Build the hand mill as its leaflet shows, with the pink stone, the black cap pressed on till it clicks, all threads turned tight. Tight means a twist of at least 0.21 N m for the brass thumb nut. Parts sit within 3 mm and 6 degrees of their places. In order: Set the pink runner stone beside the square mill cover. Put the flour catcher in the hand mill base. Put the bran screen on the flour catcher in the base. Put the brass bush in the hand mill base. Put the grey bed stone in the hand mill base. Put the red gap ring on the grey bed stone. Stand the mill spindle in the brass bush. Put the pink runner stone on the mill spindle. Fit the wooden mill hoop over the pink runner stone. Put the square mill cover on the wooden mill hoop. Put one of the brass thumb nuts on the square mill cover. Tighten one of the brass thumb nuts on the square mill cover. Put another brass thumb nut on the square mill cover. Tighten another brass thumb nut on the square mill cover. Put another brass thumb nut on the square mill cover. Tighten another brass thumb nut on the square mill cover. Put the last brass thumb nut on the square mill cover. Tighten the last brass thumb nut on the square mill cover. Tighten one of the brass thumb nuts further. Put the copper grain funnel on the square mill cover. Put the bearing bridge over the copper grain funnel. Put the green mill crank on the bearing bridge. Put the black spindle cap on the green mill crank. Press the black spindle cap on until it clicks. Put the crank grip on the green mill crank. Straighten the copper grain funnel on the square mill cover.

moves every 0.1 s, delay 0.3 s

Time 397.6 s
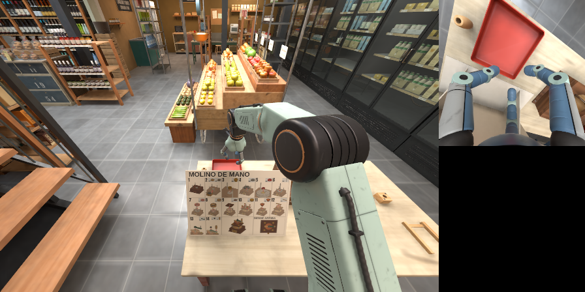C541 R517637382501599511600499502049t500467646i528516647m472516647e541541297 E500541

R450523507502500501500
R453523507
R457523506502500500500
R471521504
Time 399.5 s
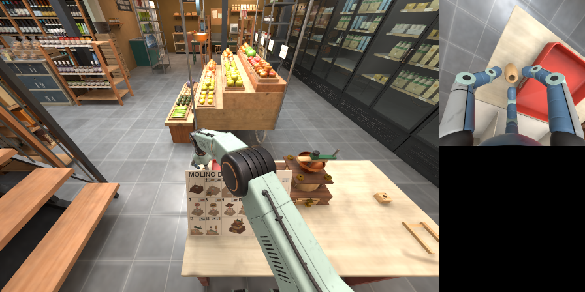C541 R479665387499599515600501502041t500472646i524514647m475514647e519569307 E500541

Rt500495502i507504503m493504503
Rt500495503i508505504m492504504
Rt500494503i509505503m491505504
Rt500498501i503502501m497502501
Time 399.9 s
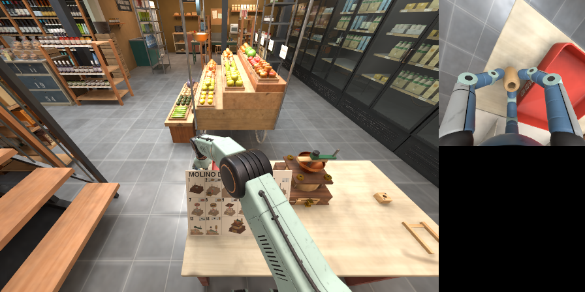C541 R479671387499599515600501502027t500477645i517510644m482510644e518573309 E500541

R500500500t500507499i494497499m505497499
Ri494496499
Rt500507499i494496499
Rt500505500i495497500m504497500
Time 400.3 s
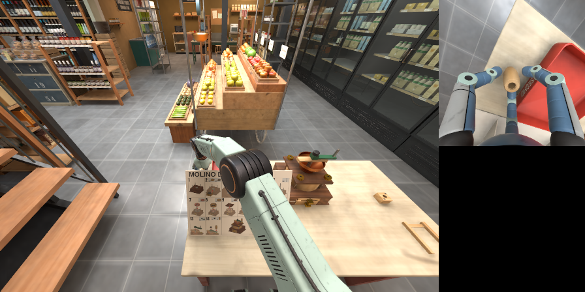C541 R479671387499599515600501502042t500472648i525515648m475515648e518573309 E500541

Rm504498500
Rt500501500i499499500m501500500
Rt500512494i484491491m515491492
Rt500522487i472484481m527485482
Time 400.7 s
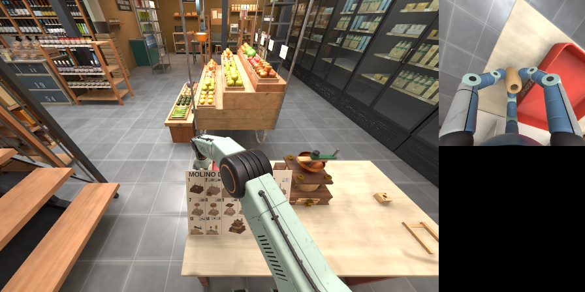C541 R479671387499599515600501502028t500480647i519511647m480511647e518573309 E500541

Rt500523487i471484480m528484481
Ri473484481
Rt500523486i470482478m530482478
Rt500524486i470482477m531482477
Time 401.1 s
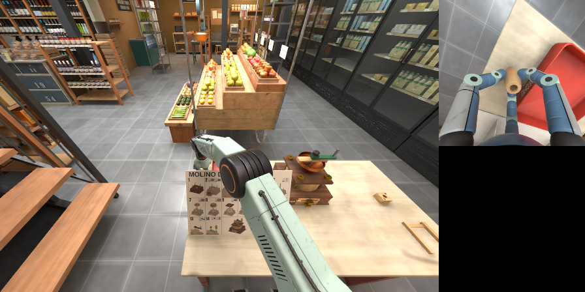C541 R479671387499599515600501502023t500482646i517510646m482510646e518573309 E500541

Ri469482477
R500498500t500525485i468481476m532481476
R501487500i468481475
R504474499
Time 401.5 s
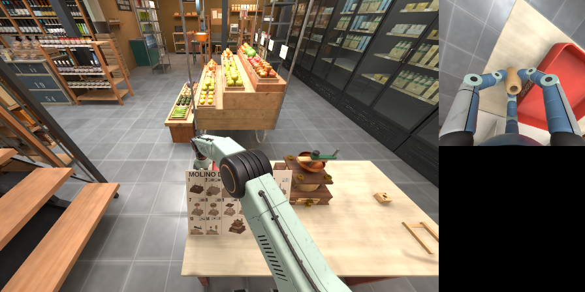C541 R479671387499599515600501502022t500482645i517510646m482511646e518573309 E500541

R513464498
R524460497
R536463496499501500500
R544470494
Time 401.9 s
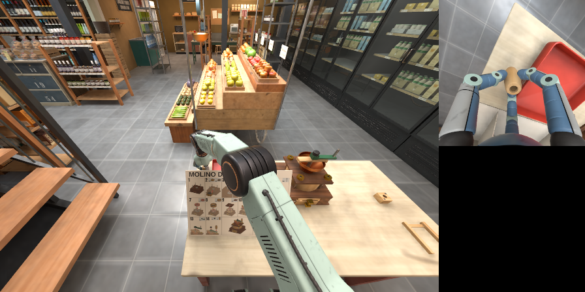C541 R480663387499599515600501502022t500482645i516510646m482511646e519569307 E500541

R548474494499501500500
R550475494499502499500
R549475494499502499500
R548475494
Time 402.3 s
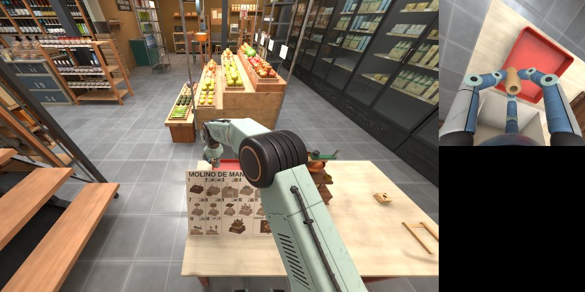C541 R496648385499599515600501501022t500482645i516510645m482511646e528554303 E500541

R548476494499502500500
R549475494m533480475
R549475494499502499500
R549475494498502499500
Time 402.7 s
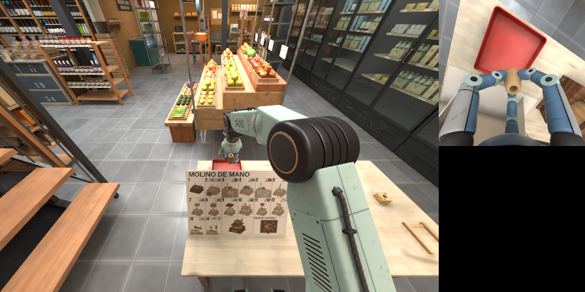C541 R518637383499599515600501499022t500482645i516510645m482511646e540542298 E500541

R549475494498502499500
R548476494499502499500
R549475494499502499500
R549475494499502499500
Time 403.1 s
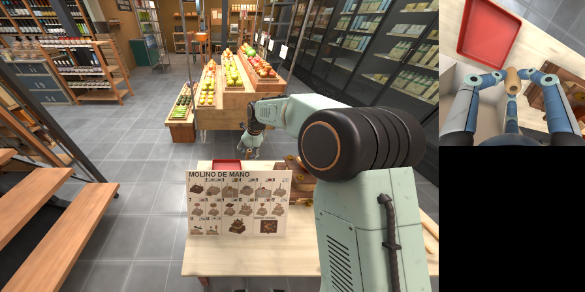C541 R539626381500599513600501495022t500482645i516510645m482510646e549535292 E500541

R548476494499502499500
R548475494499502500500
R548475494499502500500
R548475494499502499500
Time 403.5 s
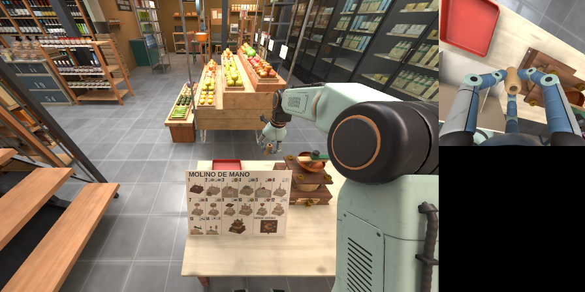C541 R561615379501599512600500493022t500482645i516510645m482510646e557530287 E500541

R549476494499502499500
R550477494499502499500
R551481494499502499500
R552486494499502499500
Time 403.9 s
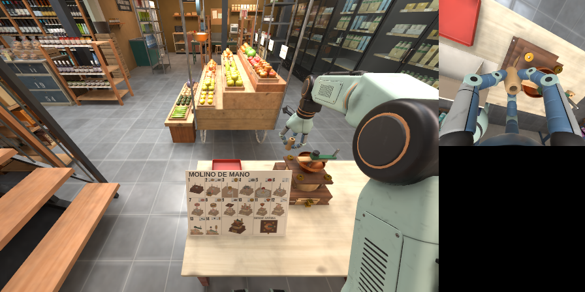C541 R582604376501599511599500490022t500482645i516510645m482510646e564529285 E500541

R553490494499502499500
R554492493499502499500
R552495493
R548497494500501500500
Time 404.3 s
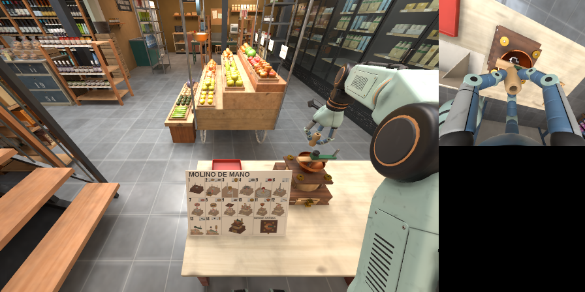C541 R605597374502600510599499487022t500482645i516510645m482510646e572531286 E500541

R538498496500501500500
R527499497
R513500499
R504500499
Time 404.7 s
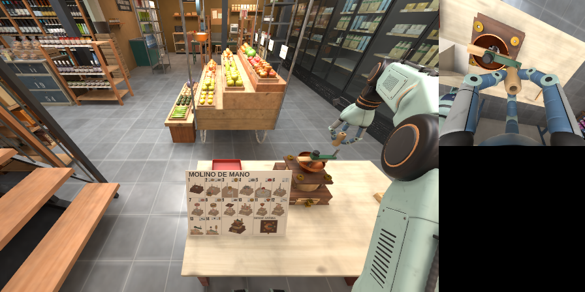C541 R627594372502600509599500485022t500482645i516510645m482510646e583537289 E500541

hold
R499500500
hold
hold
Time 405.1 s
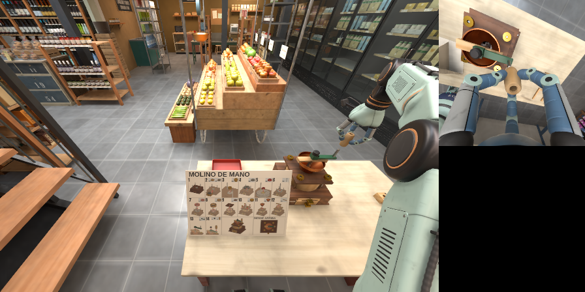C541 R632594371502600509599499485022t500482645i516510645m482510646e587540290 E500541

hold
R499506501498500500500
R497512501
R498514501498500500500
R499510500
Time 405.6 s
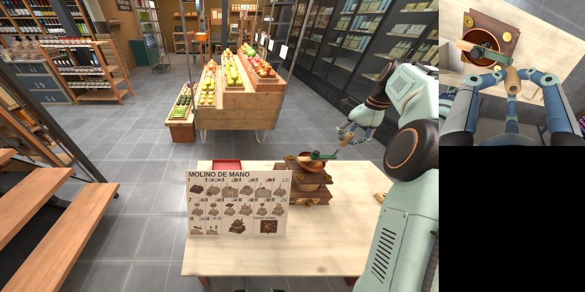C541 R632594371502600509599499485022t500482645i516510645m482510646e587540290 E500541

R500506500
hold
hold
hold
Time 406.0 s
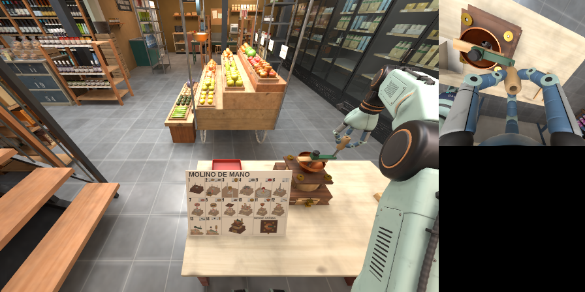C541 R631599371502600506599499485022t500482645i516510645m482510646e587541292 E500541

R500501500
R500503500
R500504500
R500504500
R500503500
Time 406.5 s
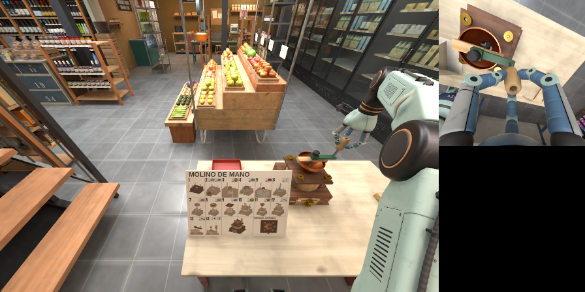C541 R631600371502600506599499485022t500482645i516510645m482510646e586541292 E500541

hold
hold
hold
R500507500
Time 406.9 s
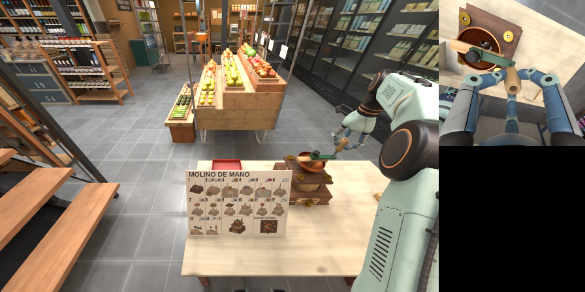C541 R631602371502600506599499485022t500482645i516510645m482510646e586541292 E500541

R500514500
R500518500
R500517500
R499514500
R499510500
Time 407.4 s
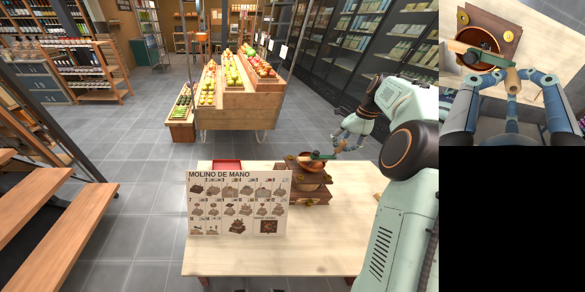C541 R631605371502600506599499485022t500482645i516510645m482510646e586541292 E500541

R500505500
hold
hold
hold
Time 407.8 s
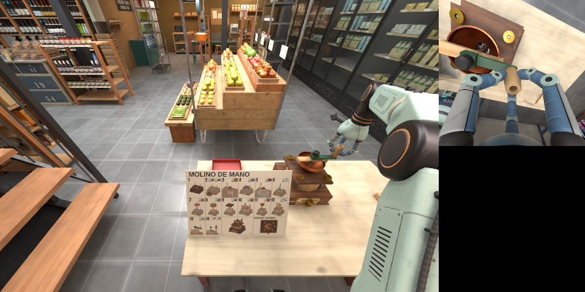C541 R631611371502600506599499485022t500482645i516510645m482510646e586541292 E500541

hold
R499500500
hold
R498499499
hold
R498500500501500500500i469481476m533480474
R499500500
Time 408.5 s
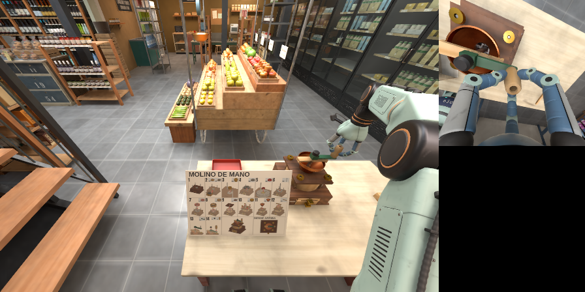C541 R631611371502600506599499485022t500482645i516510645m482510646e586541292 E500541

hold
hold
hold
R500501500
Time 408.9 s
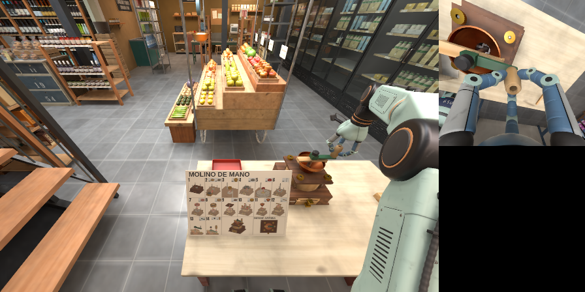C541 R630611371503600507599499485022t500482645i517510645m482510645e585540291 E500541

hold
R500501500
R500501500
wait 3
Rt500514493i482489490m518488489
Rt500499500i499500500m501500500
Rt500498500i502501500m498501500
Rt500496500i503502500m497502500
Rt500493500i505502500m495502500
Rt500493500i505503500m494503500
Rt500495501m497501501
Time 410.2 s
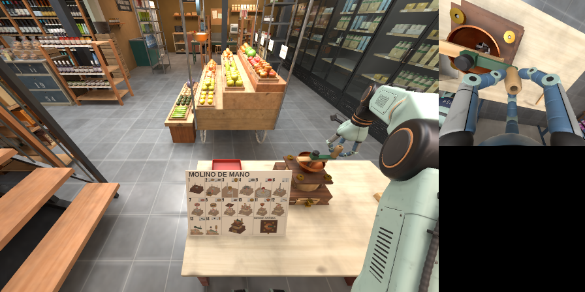C541 R630611371502600507599499485027t500480646i519511646m480512646e586540291 E500541

hold
hold
hold
R500489500t500493500i505503501m495503500
R500479500t500482500i515509501m484509500
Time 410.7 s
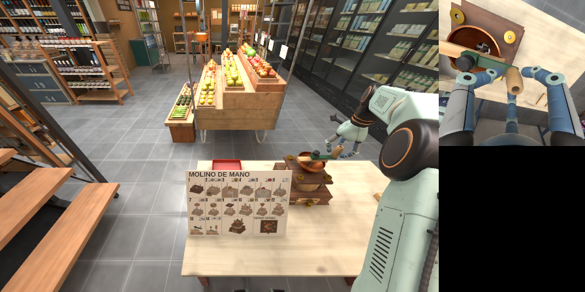C541 R630611371502600507599499485040t500473646i524514646m476514647e586540291 E500541

R497475500499502500500t500471500i525514500m475515500
R494476500499503500500t500465500i532518500m469518500
R488485500499505500500t500472499i526515499m474515499
R483494500499508501500t500483499
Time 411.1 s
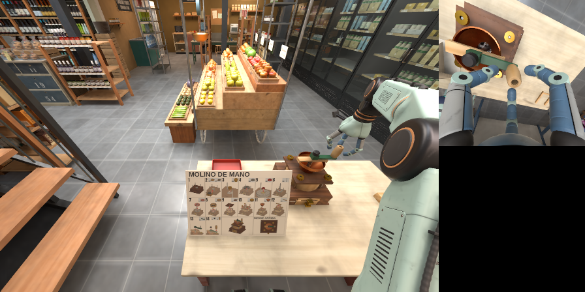C541 R630606371503600507599499484060t500461647i532519647m468519647e586540291 E500541

R480500500498509501500i507504499
R480501500498509501500
R480501501498509501500
R481501500498509501500
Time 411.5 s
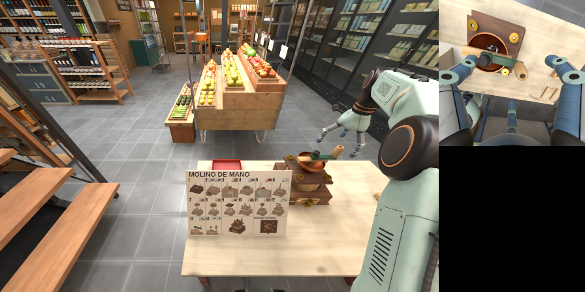C541 R625600371503600505597499475126t500429646i561535647m439535647e583538290 E500541

R481502500498509502500
R481503500498509502500
R484506501498507501500
R488510500499506500500
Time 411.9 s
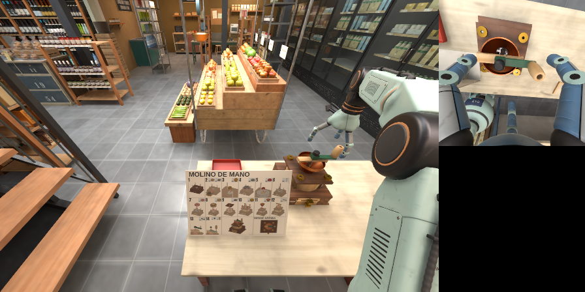C541 R616601371502600502592499462129t500428646i563536647m438536646e579536290 E500541

R492513500500504500500
R496513500500502501500
R499514500
R500514500
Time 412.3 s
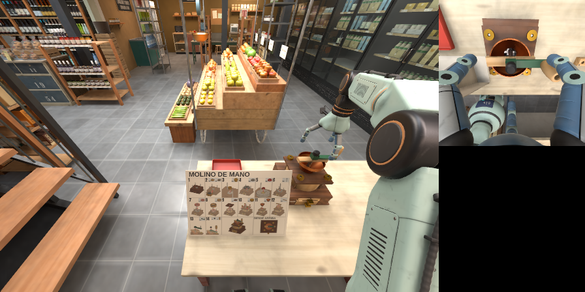C541 R609604370501600500588499452129t500428646i563536647m438536646e576536290 E500541

R500513500
R500513500
R500513500
R500513500
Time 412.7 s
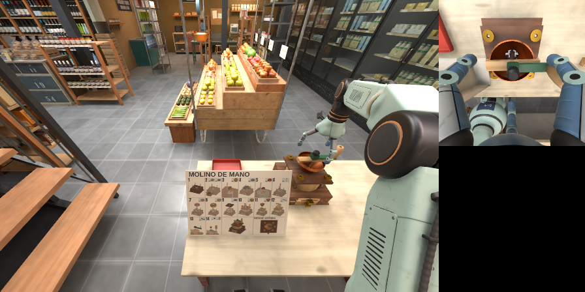C541 R609610371500600499587500451129t500428646i563536647m438536646e576536290 E500541

R500513500
R500513500
R500513500
R500512500
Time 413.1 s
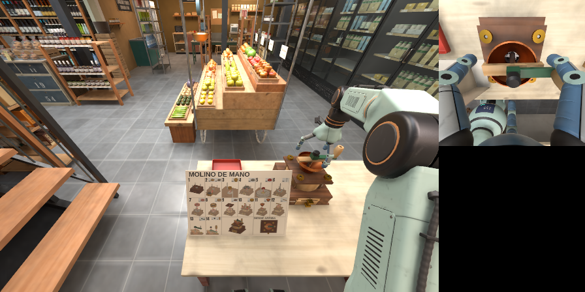C541 R609616370500600499587500451129t500428646i563536647m438536646e576537291 E500541

R500508500
hold
hold
hold
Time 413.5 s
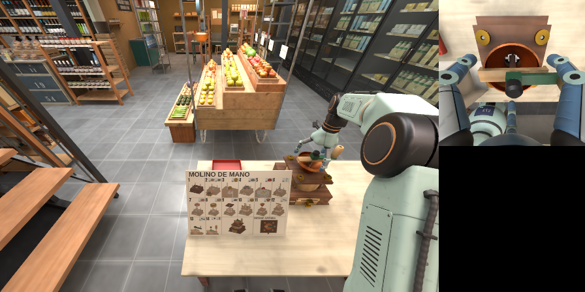C541 R609621370500600499587500451129t500428646i563536647m438536646e577538292 E500541

R500505500
R500511500
R500513500
R500512500
R500507500
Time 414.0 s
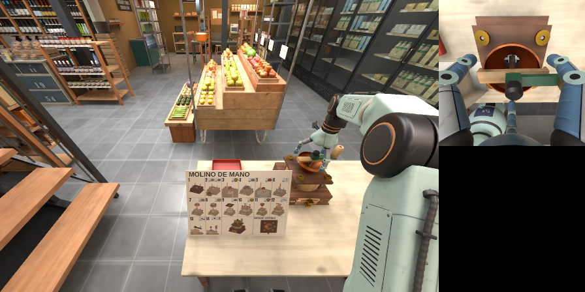C541 R609622371500600500587500451129t500428646i563536647m438536646e577538292 E500541

hold
hold
Rt500507500i495497500m505497500
Ri490494500m509495500
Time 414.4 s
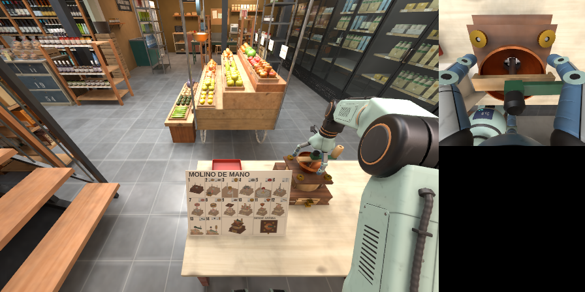C541 R609627370500600499587500451129t500428646i563536647m438536646e577539293 E500541

Rm505497500
Ri496497500m505497500
Ri501500500m503498500
Rt500501500m501500500
Rt500503500
Rt500502501i496498501m504498501
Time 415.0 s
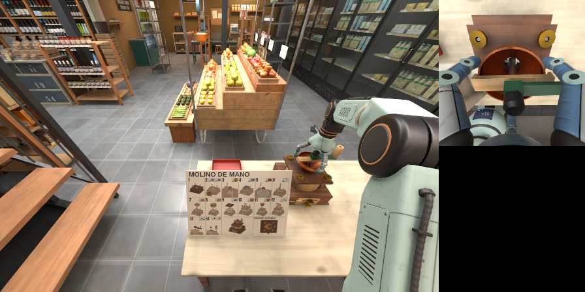C541 R609627370500600499587500451113t500434646i555532646m444532646e577539293 E500541

Rt500508501i487493501m513492501
Rt500515501i479488500m522487500
Rt500517500i477487499m524486499
R500501500t500517500
hold
hold
hold
Rt500515500i479488499m522487499
Ri480489499m521488499
R499500500t500514501i481489500m520488500
Ri482490500m519489500
Rt500513501
R499501499m518489500
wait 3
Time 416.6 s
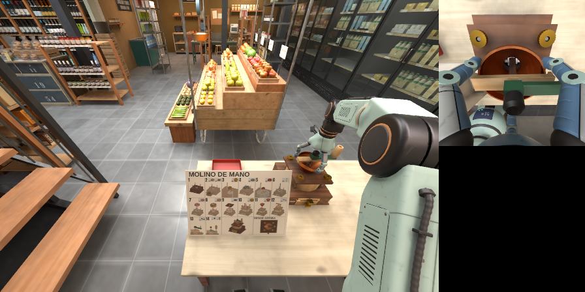C541 R608627370500600499587500451109t500437647i554531647m446531647e577539293 E500541

Rt500507501i491495501m509494501
Rt500499500i500500501m500500501
Rt500498500i502501500m498501500
Rt500496500i503502500m496502500
Rt500492500i506503500m493504500
Rt500494500i506504500
Ri503502500
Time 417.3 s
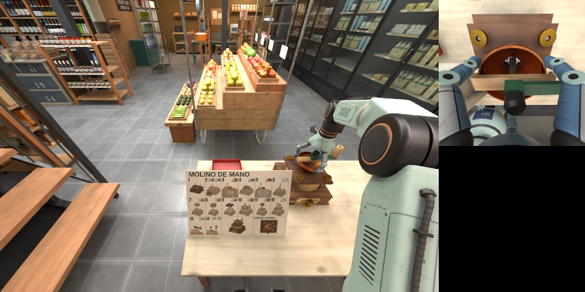C541 R608627370500600499587500451114t500435647i557532647m445532647e577539293 E500541

hold
Rt500501500
hold
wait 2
R500490500
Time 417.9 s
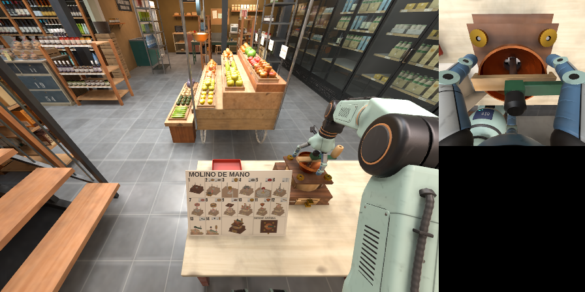C541 R608627370500600499587500451126t500429647i562535647m439535647e577539293 E500541

R500479500
R500471500
R500467500
R499461500
R500456499
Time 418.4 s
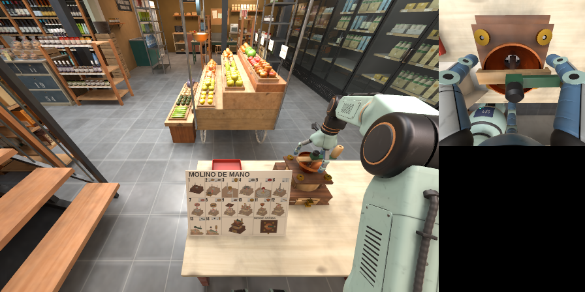C541 R608621370500600500587500451126t500429647i562535647m439535647e577538292 E500541

R502455495
R504459488
R508470474
R513482460
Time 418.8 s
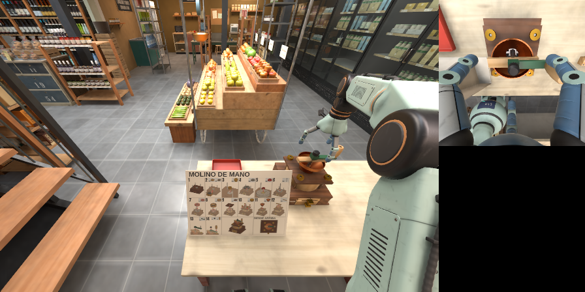C541 R608603370500600500587500451126t500429647i562535647m439535647e576535289 E500541

R515489452
R516492451
R516493452
R516494451
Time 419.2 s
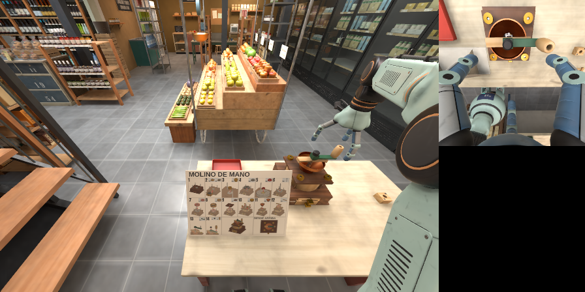C541 R613592357500600500587500451126t500429647i562535647m439535647e575528281 E500541

R515494454
R513494459
R511496469
R507498479
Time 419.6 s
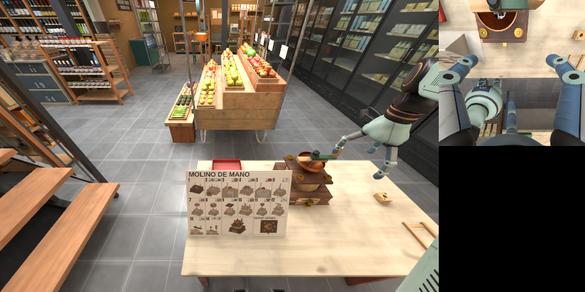C541 R620589336500600500587500451126t500429647i562535647m439535647e571519266 E500541

R504499490
hold
hold
hold
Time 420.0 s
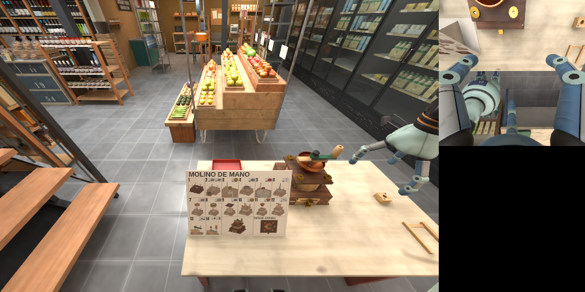C541 R624587323500600500587500451126t500429647i562535647m439535647e568515258 E500541

hold
hold
hold
hold
